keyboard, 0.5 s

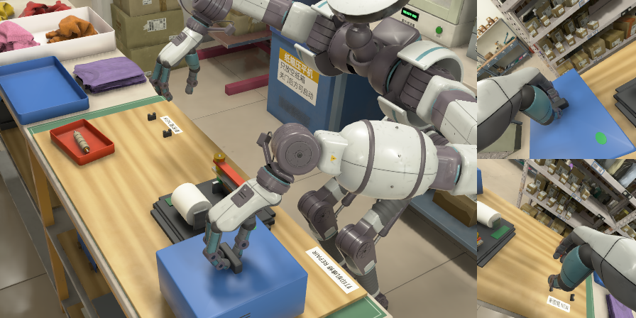R -139 761 1406, 0 100 0, -86 1 -50, 43, tips 21 26 153, 30 89 155, 6 89 154. L 12 805 832, 0 100 0, 86 0 51, 13, tips 21 -45 153, 30 -78 154, 6 -79 154. Base. Camera 1815, 2 57 82, 100 -3 0

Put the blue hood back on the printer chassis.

L> a1 r108 w10 x13
